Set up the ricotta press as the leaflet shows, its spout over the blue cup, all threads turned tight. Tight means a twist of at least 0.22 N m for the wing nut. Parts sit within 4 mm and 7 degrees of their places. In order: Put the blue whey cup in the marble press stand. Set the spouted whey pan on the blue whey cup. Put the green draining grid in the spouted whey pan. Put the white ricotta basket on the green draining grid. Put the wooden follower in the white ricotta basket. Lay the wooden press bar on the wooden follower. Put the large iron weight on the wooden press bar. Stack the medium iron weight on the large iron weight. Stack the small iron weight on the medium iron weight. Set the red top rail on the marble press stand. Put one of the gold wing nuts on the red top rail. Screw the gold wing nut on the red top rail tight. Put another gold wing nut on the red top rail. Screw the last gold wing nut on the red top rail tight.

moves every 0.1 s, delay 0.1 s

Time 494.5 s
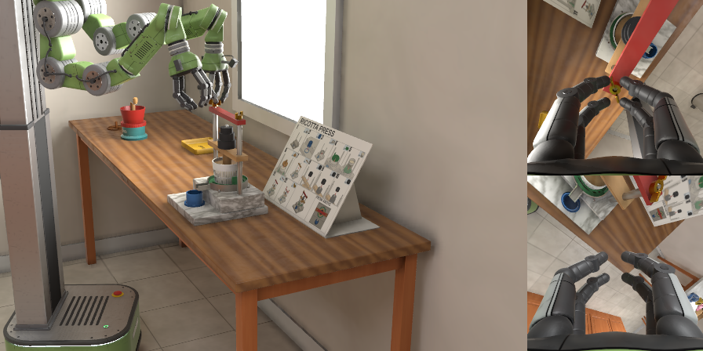C517 R449599751531594486591466477018t518483647i518517646m482517647r482483646e374587786 L457608813499600500436500423013t518514646i518485647m482486646r482515647e395555858

Re501499499 L498502501500557500500e503515498
L498500501500559500500
L499500501500559500500r500499499
L499499501500559500500
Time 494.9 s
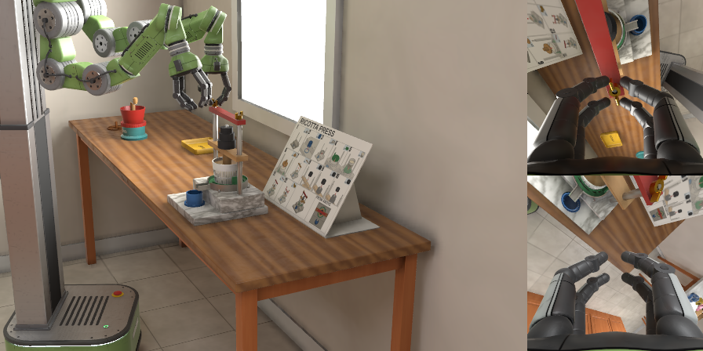C517 R449599751531594486592467477018t518483647i518517646m482517647r482483646e374586786 L457609813500600500400500493014t518514646i518484647m482486646r482515647e395561858

L498499502500559500500i500502499r500498499
L498499502500560500500
L498500501500560500500i500503499r500497499
L498499501500559500500
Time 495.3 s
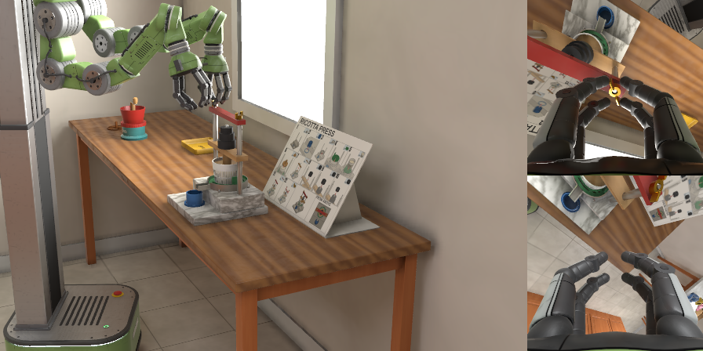C517 R449599751531594486591467477018t518483647i518517646m482517647r482483646e374586786 L457609813500600500430500571014t518514646i518484647m482486646r482515647e396565857

L498499501500559500500
L499499502500559500500
L499499502500559500500i500503499
L498499502500559500500i500503500r500497500e502501499
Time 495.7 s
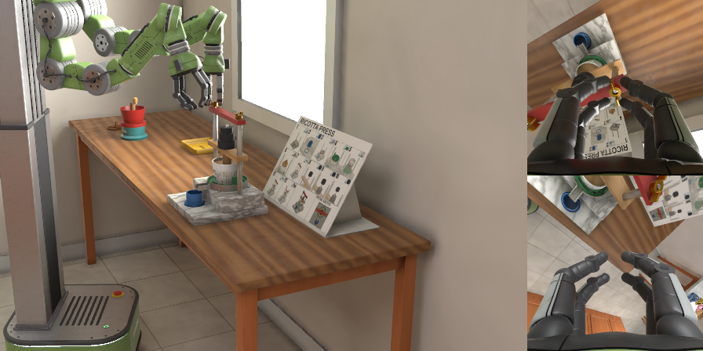C517 R449599751531594486591466477018t518483647i518517646m482517647r482483646e374586786 L457609813500600500507500600013t518514646i518485647m482486646r482515646e396568857

L498499501500559500500
L498498501500554500500e502499499
L498493501500527500500i500503499r500497499
L498486501500495500500
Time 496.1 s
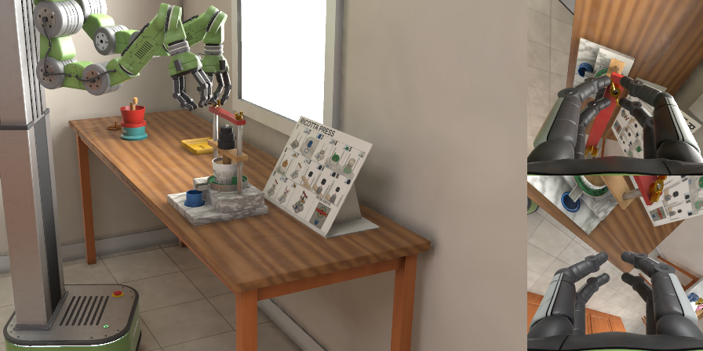C517 R449599751531594485591466478018t518483647i518517646m482517647r482483646e373586786 L457609813500600500575500566012t518514646i518486647m482486646r482514647e397569857

L499484501500468499500
L498487502500452500500i500501499r500499499
L498492502500443500500i500498500r500501500
L499496502500439500500r500502501
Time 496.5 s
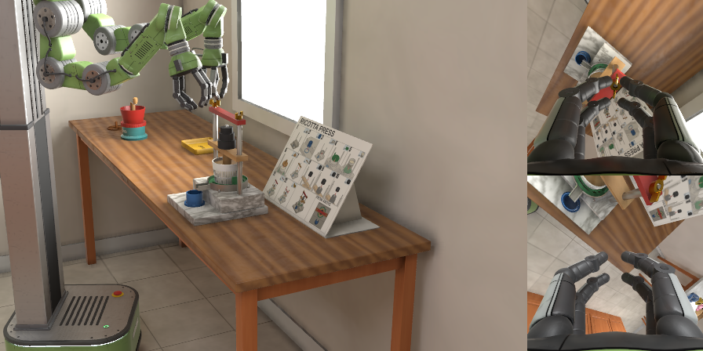C517 R449599751531594486591466477018t518483647i518517646m482517647r482483646e373586786 L457604813500600500535500594010t518514646i518488646m482486646r482512646e396563857

L499499501500438500500
L498499501500438500500
L498499501500438500500e500491501
L498499501500438500500e501498500
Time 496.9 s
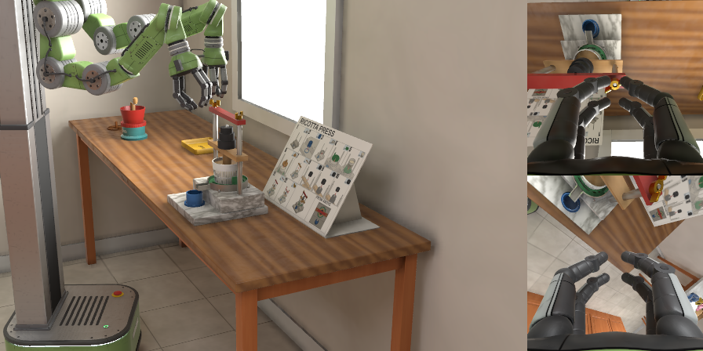C517 R449599751531594486592467477018t518483647i518517646m482517647r482483646e373586786 L457603813500600501449499586012t518514646i518486646m482486646r482514647e395556857

L498499502500438500500e502501500
L499499502500438499500e501500500
L499499502500438499500e501500500
L498499501500438500500e501500500
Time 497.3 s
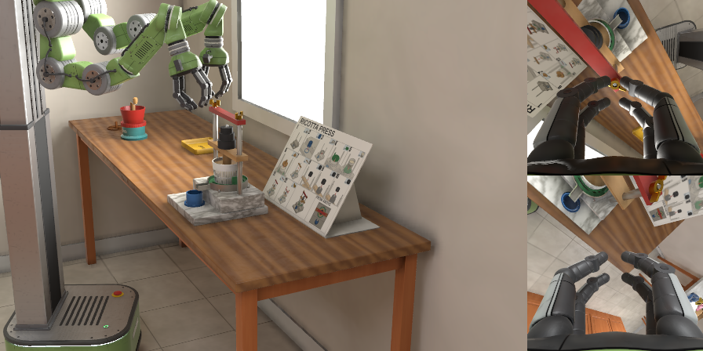C517 R449599751531594486591466477018t518483647i518517646m482517647r482483646e373586786 L457603813500600501401500514012t518514646i518486646m482486646r482514647e395556857

L498499501499438500500e501500500
L498500502500440500500e501501500
L498504502500448500500
L498507501500460500500e500503500
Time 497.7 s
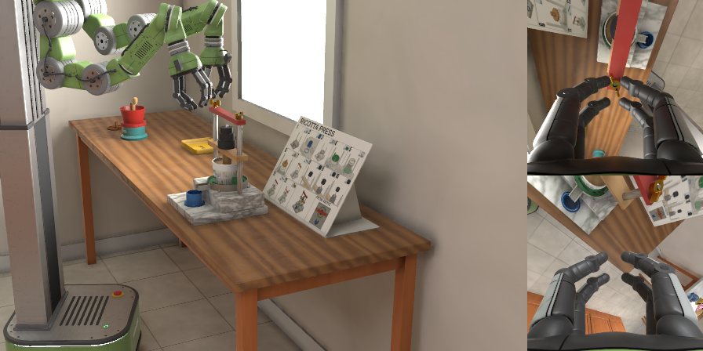C517 R449599751531594486591466477018t518483647i518517646m482517647r482483646e373586786 L457604813499600500425500434012t518514646i518486646m482486646r482514647e395556858

L499505501500477499500e501504500
hold
hold
hold
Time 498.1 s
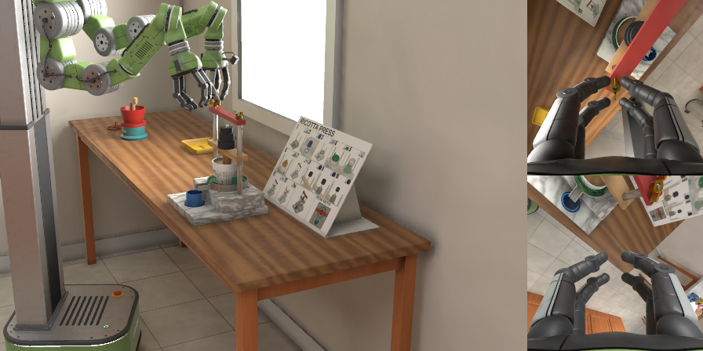C517 R449599751531594486591467477018t518483647i518517646m482517647r482483646e374586786 L457605813500600500446500416012t518514646i518486646m482486646r482514647e395557858

L498505502500505500500
L498511502500513500500
L498510502500531500500
L499505501500548500500
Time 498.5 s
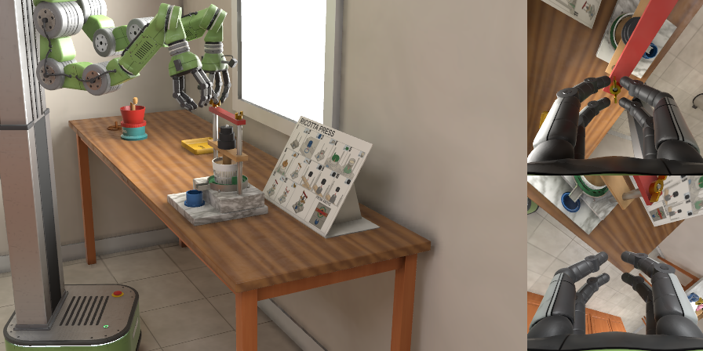C517 R449599751531594486591466477018t518483647i518517646m482517647r482483646e374586786 L457608813500600500436500423012t518514646i518486646m482486646r482514647e395559858

L499501501500557500500
L498500501500559500500r500499499
L498500501500559500500
L498500501500559500500i500501500
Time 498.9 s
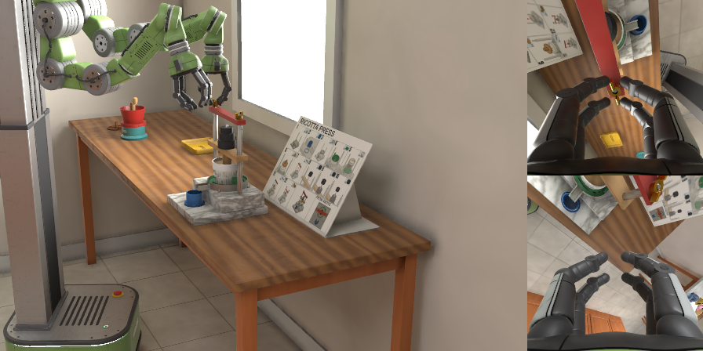C517 R449599751531594486591466477018t518483647i518517646m482517647r482483646e374586786 L457609813500600500400500493013t518514646i518484647m482486646r482515647e395563857

L498499501500559500500
L498499502500559501500i500502500
L499499502500560501500
L499499501500559500500r500498499
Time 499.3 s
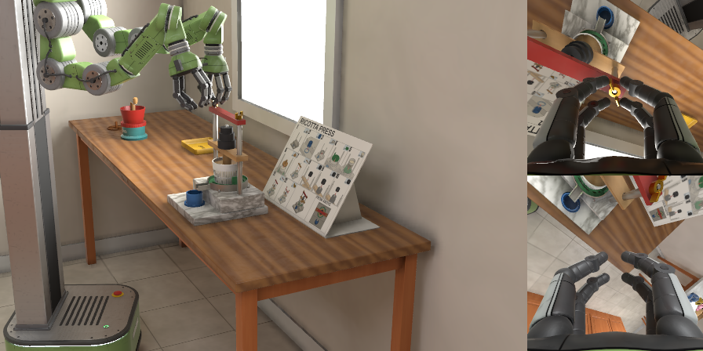C517 R449599751531594486591466477018t518483647i518517646m482517647r482483646e374586786 L457609813500600500429499571014t518514646i518484647m482486646r482515647e396566857

L498499501500559500500i500503499
L498499501500559500500i500503499
L498499502500560500500i500503499r500497499e501501500
L498500502500559500500i500503499
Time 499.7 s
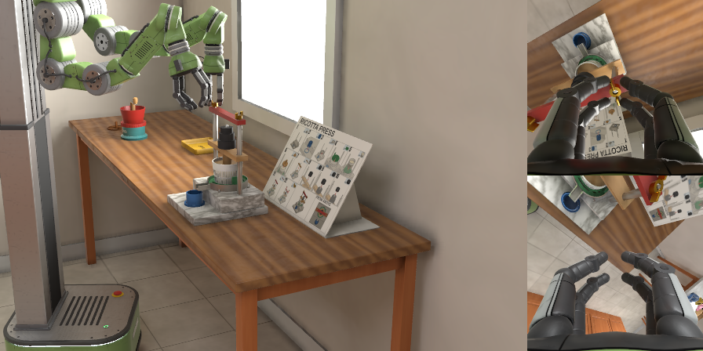C517 R449599751531594486591466477018t518483647i518517646m482517647r482483646e374586786 L457609813500600500507500600013t518514646i518485647m482486646r482515646e397569856

L498500502500559500500e502500500
L498498501500554500500i500503499
L499492501500527500500r500498500
L499486501500495500500
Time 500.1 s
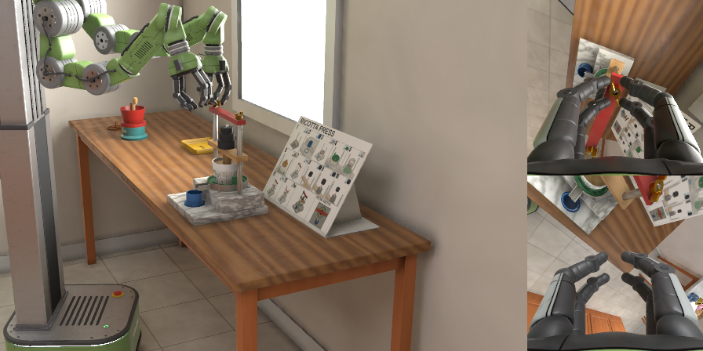C517 R449599751531594485591466478018t518483647i518517646m482517647r482483646e373586786 L457609813500600500575500566012t518514646i518486647m482486646r482515646e397570856

L498484502500468500500
L498486502500452500500r500499500
L498492502500443500500i500499500r500501500
L498496501500439499500
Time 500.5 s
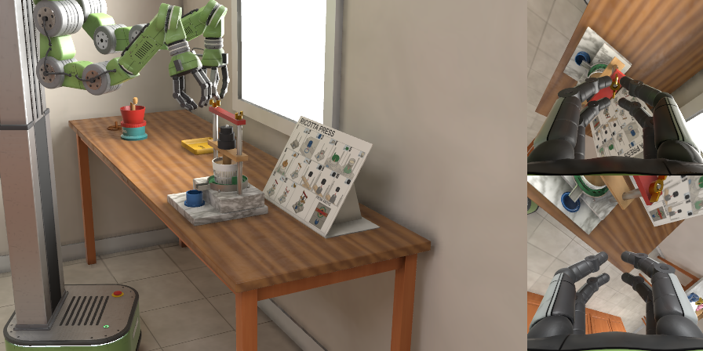C517 R449599751531594486591466477018t518483647i518517646m482517647r482483646e373586786 L457604813500600500534500594010t518514646i518487646m482486646r482513646e397564856

L498499501500438500500
L498499501500438500500
L499499502500439500500
L498499501500438499500e500494501
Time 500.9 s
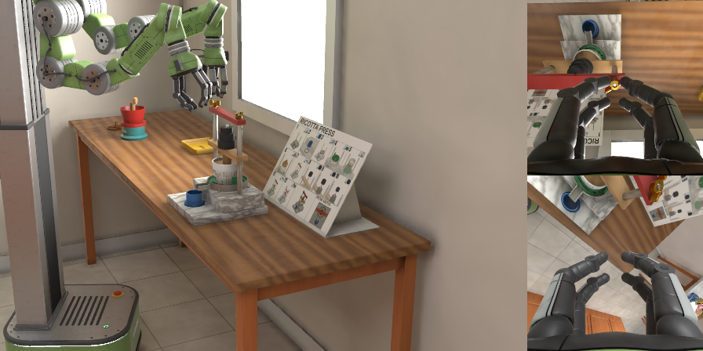C517 R449599751531594486591467477018t518483647i518517646m482517647r482483646e373586786 L457603813499600501449499586012t518514646i518486646m482486646r482514646e396557857

L498499502500438499500e501501500
L498499501499439500500e502503500
L499499502499438500500i500499500e502500500
L499499502500438500500e501500500
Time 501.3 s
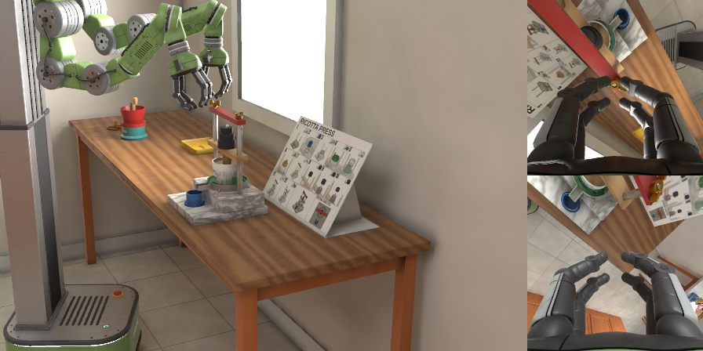C517 R449599751531594486591466477018t518483647i518517646m482517647r482483646e373586786 L457603813499600500401500515012t518514646i518486646m482486646r482514646e395556858

L498499502500438500500e501500499
L498500501500440500500
L498504501500448500500
L498507501500460499500
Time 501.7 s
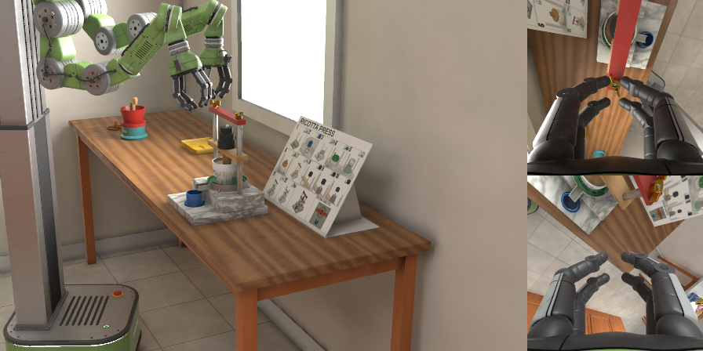C517 R449599751531594486591466477018t518483647i518517646m482517647r482483646e373586786 L457604813499600500425499434012t518514646i518485646m482486646r482514646e395555858

L498512501500482499500
L499513501500504500500
Re501499499 L499509501500529500500e503515499
L499504502500548500500
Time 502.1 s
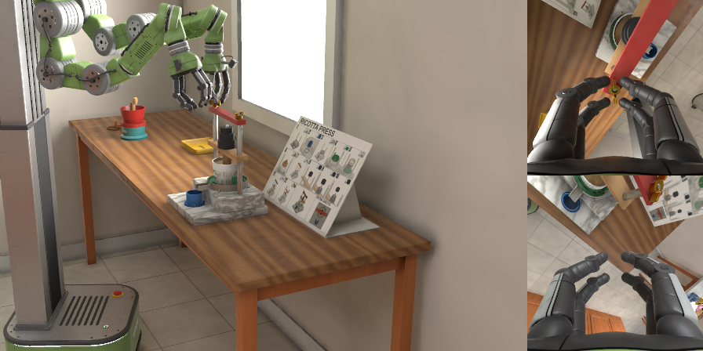C517 R449599751531594486591466477018t518483647i518517646m482517647r482483646e373586786 L457609813499600500436500423013t518514646i518485646m482486646r482514646e395556858

L498502502500558500500
L498500501500559500500
L498500501500560500500i500501500r500499500
L498499501500559500500
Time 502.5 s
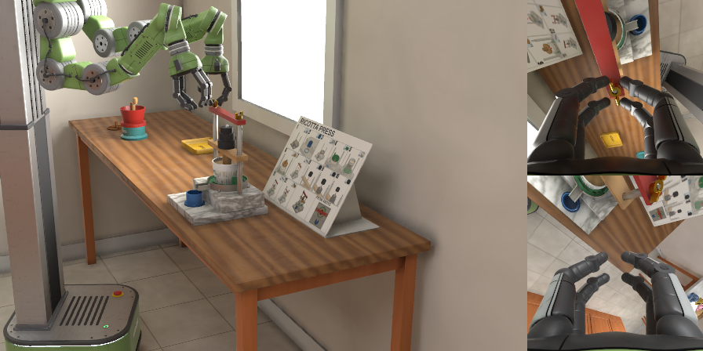C517 R449599751531594486591466478018t518483647i518517646m482517647r482483646e373586786 L457610813500600501400500493014t518514646i518484646m482486646r482515647e395561858

L499499502500559500500i500502500
L499499501500559500500i500503500
L499500501500560500500r500498500
L498500501500560500500i500503500
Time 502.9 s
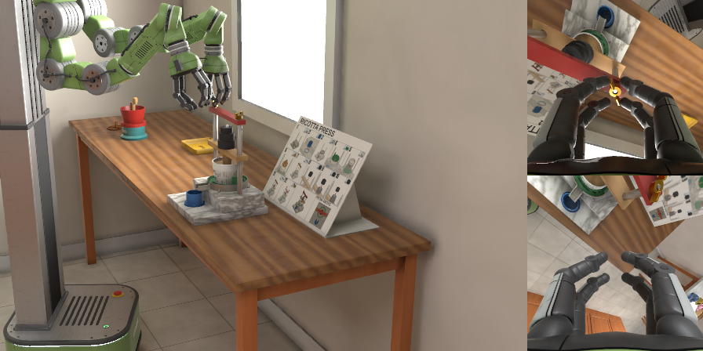C517 R449599751531594486591466477018t518483647i518517646m482517647r482483646e373586786 L457609813500600501429500571013t518514646i518484647m482486646r482516647e396565857

L498500502500559500500r500497499
L498499502500559500500
L498499502500559500500r500497499
L498499502500559500500i500503499
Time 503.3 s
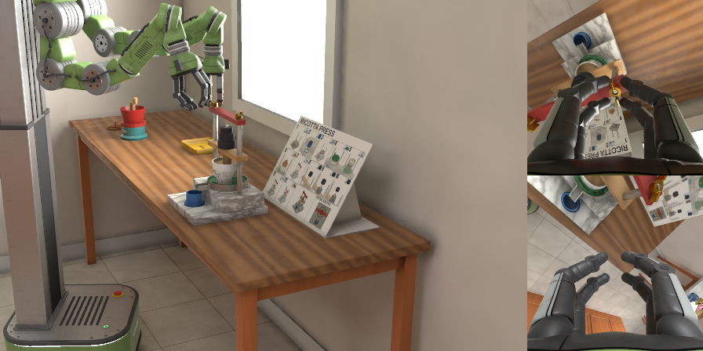C517 R449599751531594486591466477018t518483647i518517646m482517647r482483646e373586786 L457610813500600500507500600013t518514646i518485647m482486646r482515647e396568857

L498499501500559500500e501500499
Re503503498 L499498501500554500500e501496499
L498492501500527500500
Re503503499 L498486502500496500500i500502498e500483500
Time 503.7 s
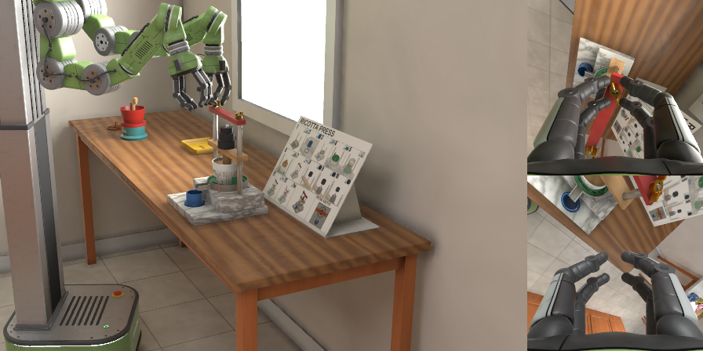C517 R449599751531594486591466477018t518483647i518517646m482517647r482483646e373586786 L457609813500600500575500566012t518514646i518486647m482486646r482515647e397569857

L499483501500468500500
L498487502500452500500i500501499
L498493502500443500500i500498501r500501500
L498496501500440500500
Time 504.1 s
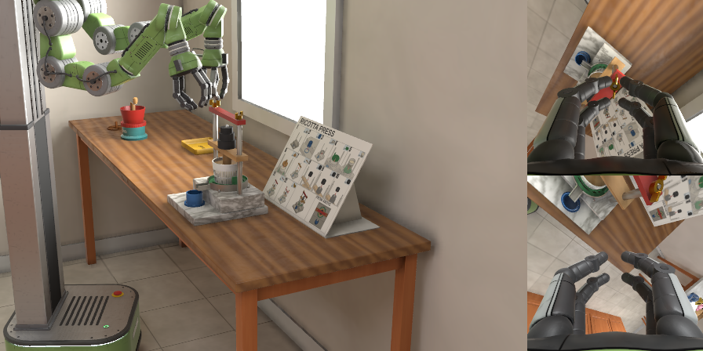C517 R449599751531594486591466478018t518483647i518517646m482517647r482483646e374587786 L457604813500600500535500594010t518514646i518488645m482486646r482513646e396562857

L499499501500438500500e501490500
L499499501500438500500
L499499502500438500500e502495500
L498498501500438500500e502498500
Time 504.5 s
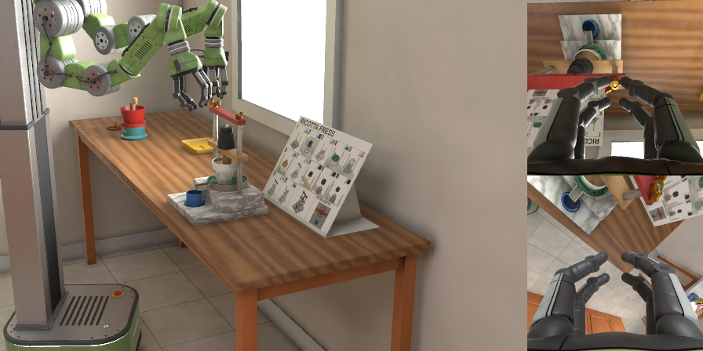C517 R449599751531594486591467477018t518483647i518517646m482517647r482483646e374587786 L457604813500600500449500586012t518514646i518486646m482486646r482514646e395557857

L498499502500439500500e502501500
L498499501500439499500e500499500
L498500502500438500500e501500500
L498499501500438500500e502501500
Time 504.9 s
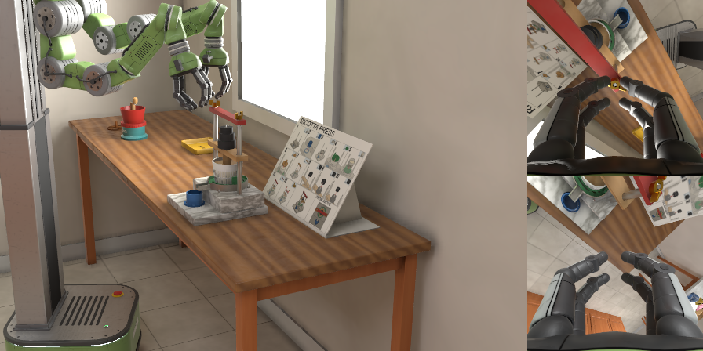C517 R449599751531594486591466477018t518483647i518517646m482517647r482483646e374587786 L457604813500600500401500515012t518514646i518486646m482486646r482514646e395556858

L499499502500438500500
L498500501500440499500e500499500
L498503502500448499500e500504500
L498507501500459500500
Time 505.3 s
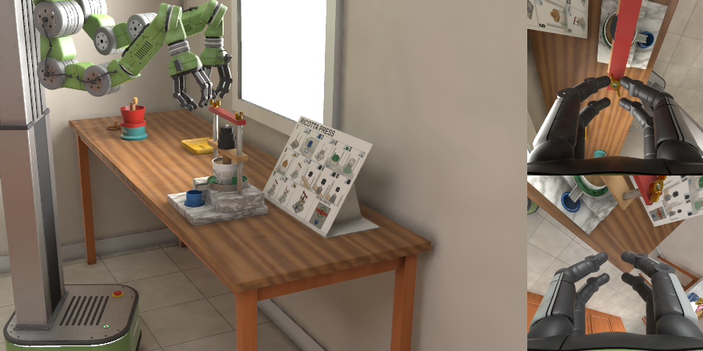C517 R449599751531594486591467477018t518483647i518517646m482517647r482483646e374587786 L457604813500600500425500434012t518514646i518486646m482486646r482514646e395555858

L499504501500477500500
hold
hold
hold
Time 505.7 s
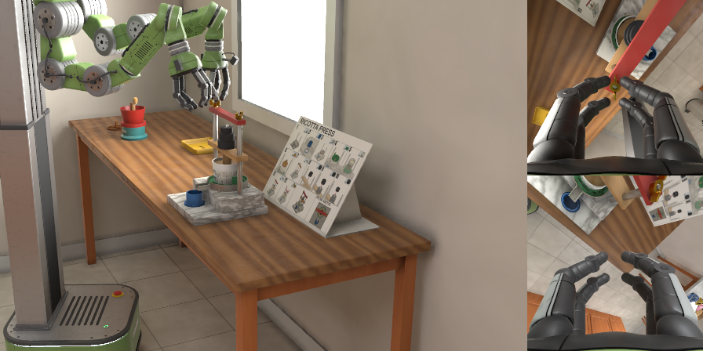C517 R449599751531594486591466477018t518483647i518517646m482517647r482483646e374587786 L457606813499600500446500416012t518514646i518486646m482486646r482514646e395556858

L498506502499505500500
L498511502499512500500
L499510502500530500500
L499504501500548499500
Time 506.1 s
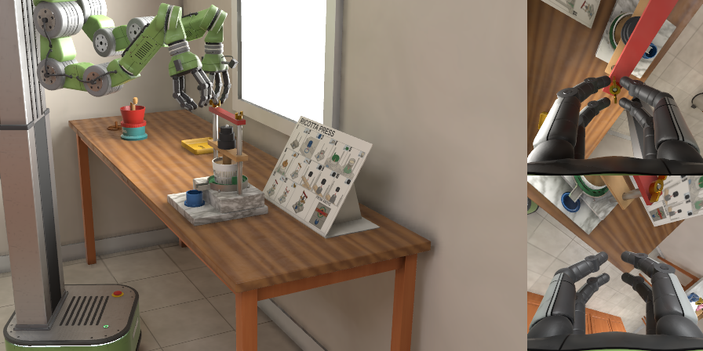C517 R449599751531594486591466477018t518483647i518517646m482517647r482483646e374587786 L457609813499600500436499423012t518514646i518486646m482486646r482514646e395558858

L498501501500558499500
L498501501500559500500
L498500501500559500500
L499499501500559500500
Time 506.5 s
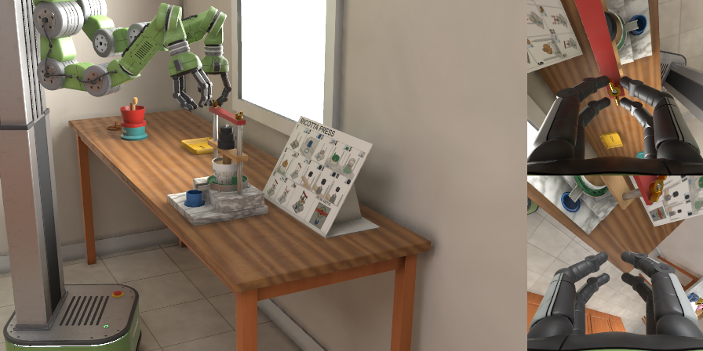C517 R449599751531594486591466477018t518483647i518517646m482517647r482483646e374587786 L457610813500600500400500493014t518514646i518484647m482486646r482515647e395563858

L498499501500560500500
L498499501500559500500i500502500r500498500
L498500501500559500500
L498499501500559500500i500503499
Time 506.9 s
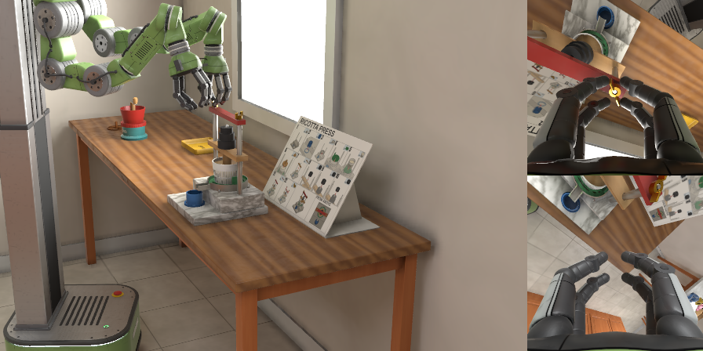C517 R449599751531594486591466477018t518483647i518517646m482517647r482483646e374587786 L457610813500600500429500571014t518514646i518484647m482486646r482516647e396566857

L499499502500559500500
L499500502500560500500r500497499
L499499502500559500500i500503499
L498499501500559500500e501500499
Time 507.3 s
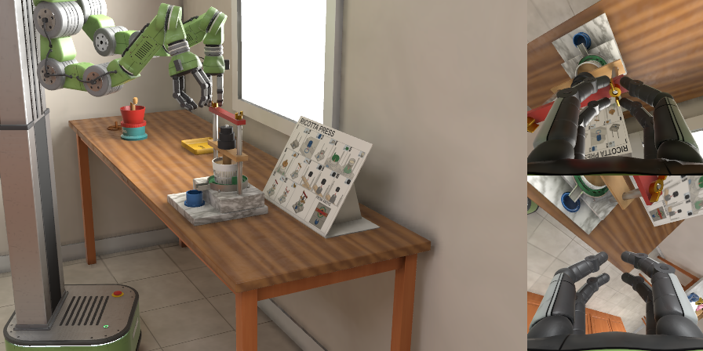C517 R449599751531594486591466477018t518483647i518517646m482517647r482483646e374587786 L457610813500600500507500600013t518514646i518485647m482486646r482515647e397569857

L498499501500559500500
L498498501500554500500i500503499e501499500
L498492501500527500500
L498486502500496500500
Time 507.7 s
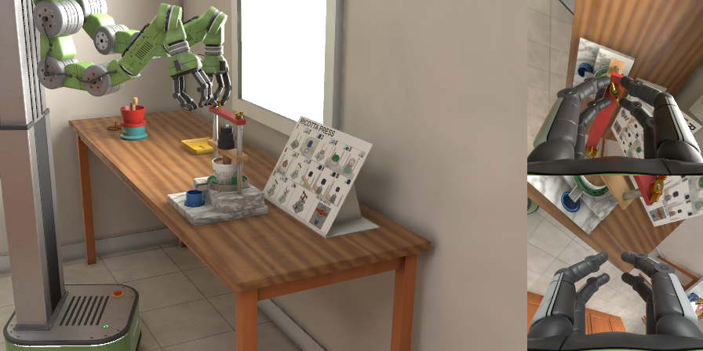C517 R449599751531594485592466478018t518483647i518517646m482517647r482483646e374587786 L457609813500600500575500566012t518514646i518486647m482486646r482515647e397570857

L498484502500468499500
L498487502500452500500i500501499
L498492501500443500500i500499500r500501500
L499496501500439500500i500498501
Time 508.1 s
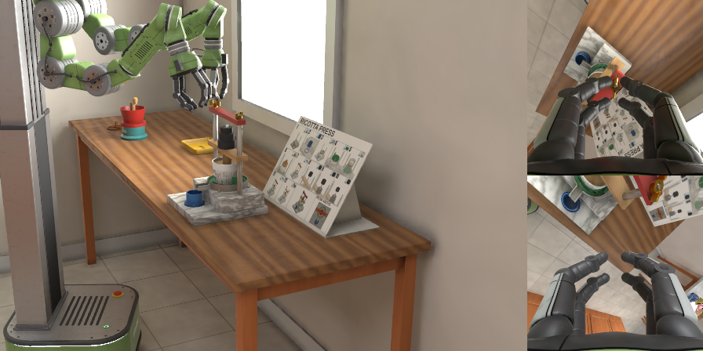C517 R449599751531594486591466477018t518483647i518517646m482517647r482483646e374587786 L457604813500600500535500594010t518514646i518488646m482486646r482513646e396564857

L499499501500438500500
L499499502500438500500
L498499502500438500500e500490501
L498499502500438500500e501497500
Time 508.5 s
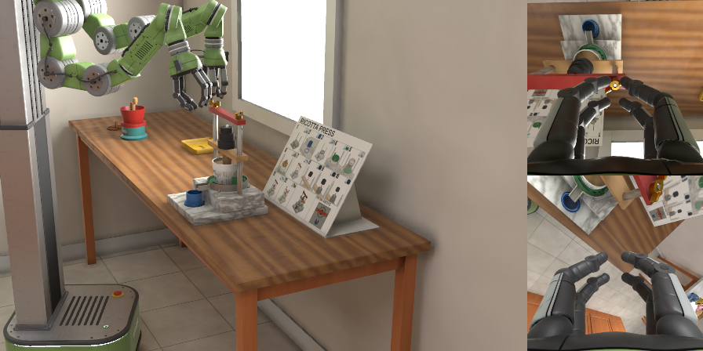C517 R449599751531594486591467477018t518483647i518517646m482517647r482483646e374587786 L457604813500600501449499586012t518514646i518486647m482486646r482514646e396557857

L498499501500439499500e502500500
L499499501500438499500e502500500
L498499501500439500500e502501500
L498499502499438500500
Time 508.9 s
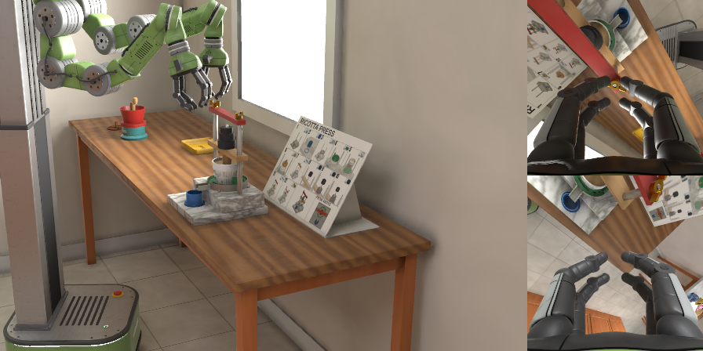C517 R449599751531594486591466477018t518483647i518517646m482517647r482483646e374587786 L457604813500600501401500514012t518514646i518486647m482486646r482514646e395557857

L498499502500438500500e500497501
L499500502500440500500
L499503501500448499500
L498508501500461499500
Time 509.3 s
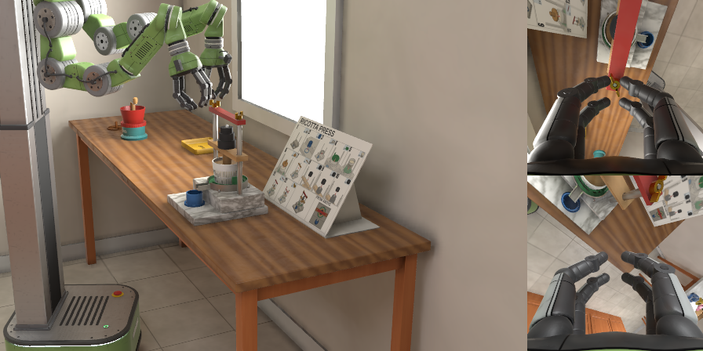C517 R449599751531594486591466477018t518483647i518517646m482517647r482483646e374587786 L457604813499600500425499434012t518514646i518486647m482486646r482514646e395555858

L498512501500482500500
L498512501500504500500
L499509502500529500500
L499505501500548500500
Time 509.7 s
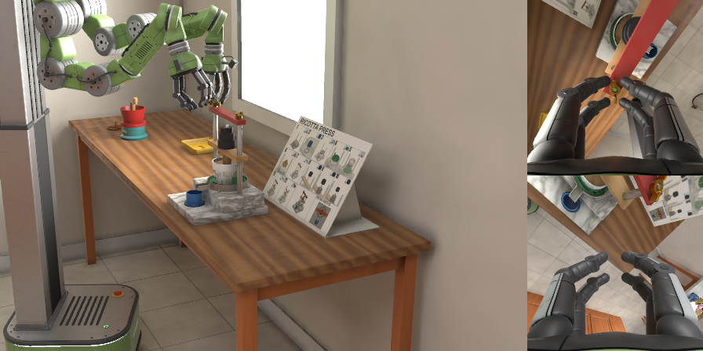C517 R449599751531594486591466477018t518483647i518517646m482517647r482483646e374587786 L457609813500600500436500423012t518514646i518486647m482486646r482514646e395556858

L498502502500558500500
L498500501499560500500
L498500501499560500500
L499499502500559500500
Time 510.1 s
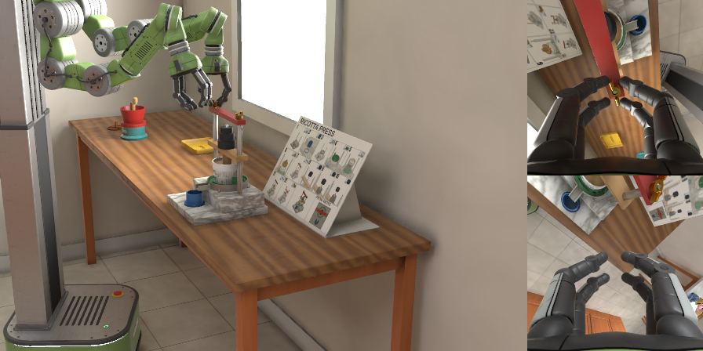C517 R449599751531594486591466477018t518483647i518517646m482517647r482483646e374587786 L457610813500600500400500494014t518514646i518484647m482486646r482515647e395560858

L498499501500559500500
L498499501500559500500i500502499
L498499501500559500500r500498500
L498499502500559500500
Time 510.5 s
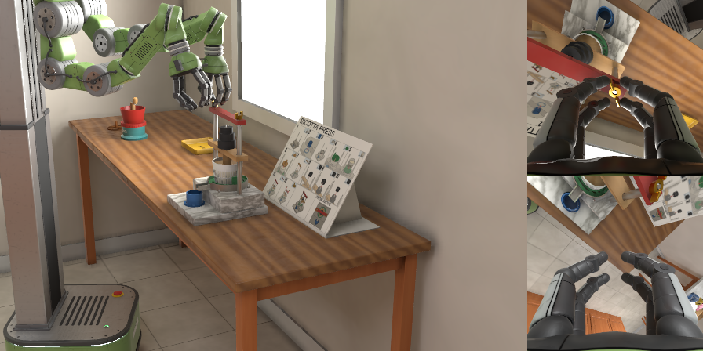C517 R449599751531594486591467477018t518483647i518517646m482517647r482483646e374587786 L457610813500600500429500571014t518514646i518484647m482486646r482515647e396564857

L498499501500560500500i500503499
L499499501500560500500
L499499501500559500500r500498499
L498500502500559500500i500503499
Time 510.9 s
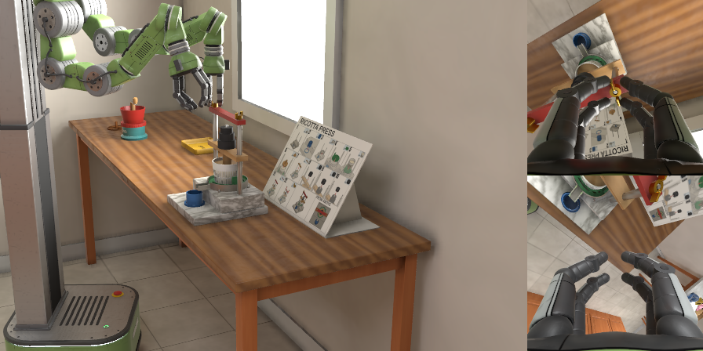C517 R449599751531594485591466477018t518483647i518517646m482517647r482483646e374587786 L457610813500600500507500600013t518514646i518485647m482486646r482515647e396567857

L498499502500559500500r500497499
L498498501500553500500
L499492501500527500500
L498486501500495500500
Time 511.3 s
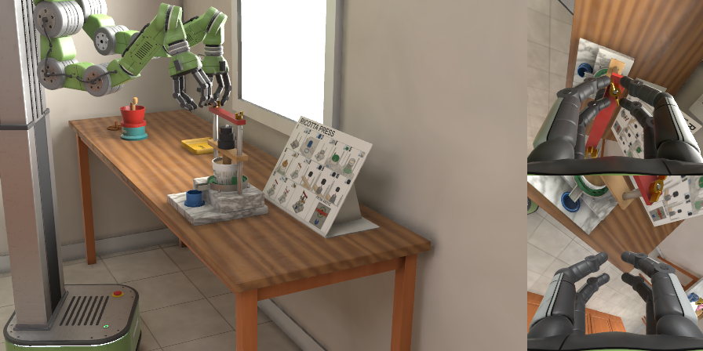C517 R449599751531594486591466477018t518483647i518517646m482517647r482483646e374587786 L457610813500600500575500566012t518514646i518486646m482486646r482515647e397570856

L498484502500468499500
L498487502500452500500i500501500r500499500
L498492502500443500500i500499500r500501500
L499496502500439500500
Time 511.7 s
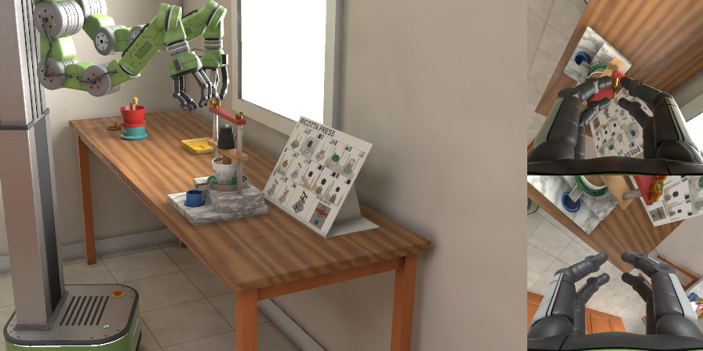C517 R449599751531594486591466477018t518483647i518517646m482517647r482483646e374587786 L457604813500600500534500594011t518514646i518487646m482486646r482513646e397564857

L498499501500439500500
L499499501500439500500r500501500
L498499501500438499500
L498499502500438499500e500494501
